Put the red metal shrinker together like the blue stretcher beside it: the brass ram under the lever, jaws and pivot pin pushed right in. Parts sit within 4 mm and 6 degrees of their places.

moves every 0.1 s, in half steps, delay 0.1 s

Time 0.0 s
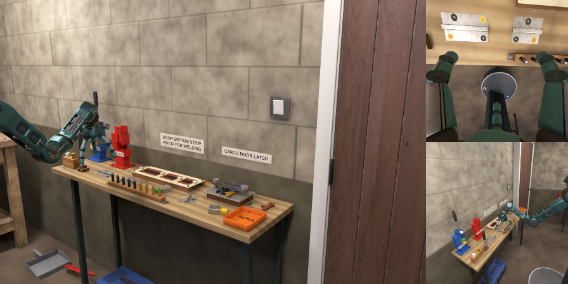C513 R359611655510599505541500409148t500416653i573542653m427542653e333587586

hold
R500496500
R500486500e500486500
R500472500e500470500
R500458500e500458500
R499450498e501454502
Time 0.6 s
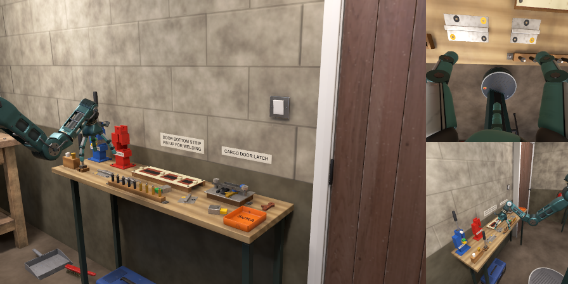C513 R359606655510599505541500409148t500416653i573542653m427542653e333582586

R500446500e502452504
R500448500e502454504
R500458500e500458500
R500460500e499460498
R500460500e500458500
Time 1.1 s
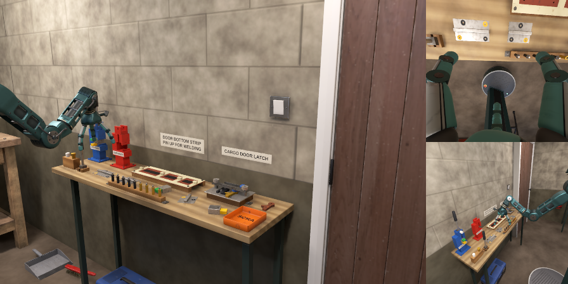C513 R359593655510599505541500409148t500416653i573542653m427542653e333570586

R500458500e500458500
R500458500e500458500
R502458499e500458500
R502458499e500458500
R500460500e500458500
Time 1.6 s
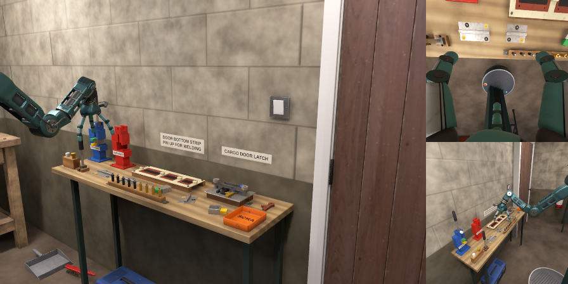C513 R359582655510599505541500409148t500416653i573542653m427542653e334559586

R500464500e498460496
R500474500e498466495
hold
hold
hold
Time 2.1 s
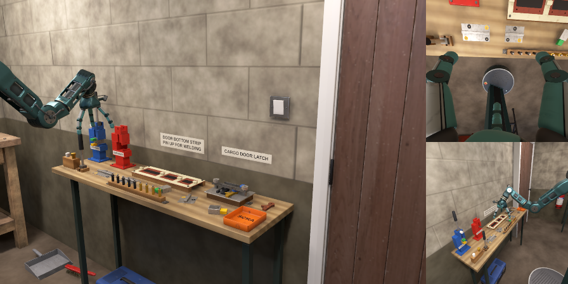C513 R359577655510599505541500409148t500416653i573542653m427542653e333553586

hold
hold
hold
B503500496
B509500489
B516500478
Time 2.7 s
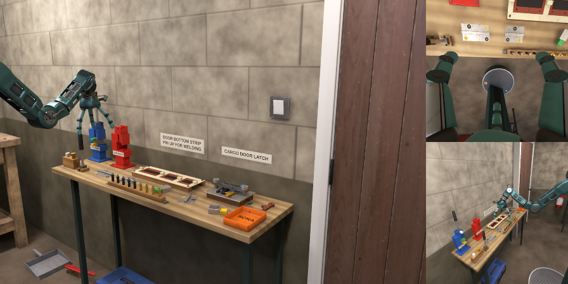C513 R360576655511599505541500409148t500416653i573542653m427542653e335553586

B522499469
R509502500 B529499460
B536498453
B541498445
B546497438
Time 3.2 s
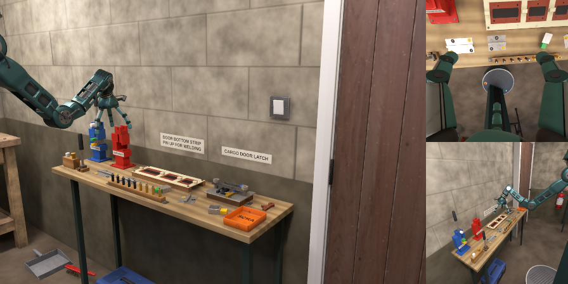C513 R390576650511599504528500404148t500416653i573542653m427542653e358553585

R504500498 B550497433
B554496428
B557496424
R503500497 B561495420
B562495418
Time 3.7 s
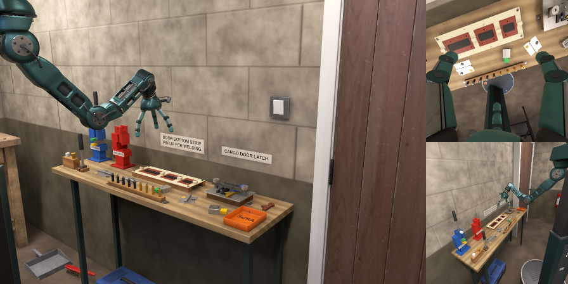C513 R445576629512599501502500400148t500416653i573542653m427542653e399553574

B563495416
B563495416
B562495417
B561495418
B559495422
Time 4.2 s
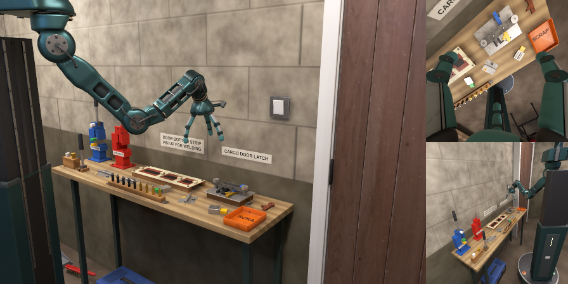C513 R500577588511599497472500404148t500416653i573542653m427542653e439553549

B556496426
B552496431
B548496437
B543497443
B537497452
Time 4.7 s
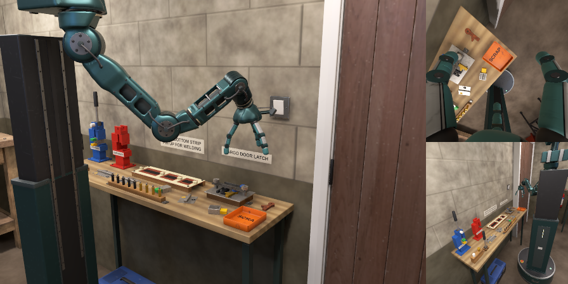C513 R535577540510599494448500415148t500416653i573542653m427542653e465553521

B532498459
R495498504 B526498467
B519499477
B512499485
R496498506
